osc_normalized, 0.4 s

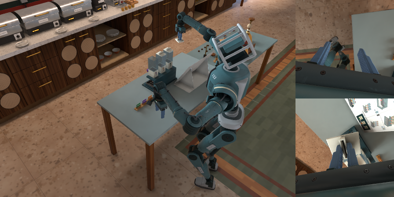R 507 -562 400, 0 -1 -100, -67 74 -1, 12. L 404 337 320, -1 0 -100, 71 -71 0, 67. Base. Camera 87 1342 1362, 28 -70 -66, -94 -35 -2

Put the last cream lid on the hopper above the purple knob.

[0.000, 0.000, 0.000, 0.000, 0.000, 0.000, 0.86, 0.000, 0.000, 0.000, 0.000, 0.000, 0.000, -0.22, -0.009, 0.083, 0.310]
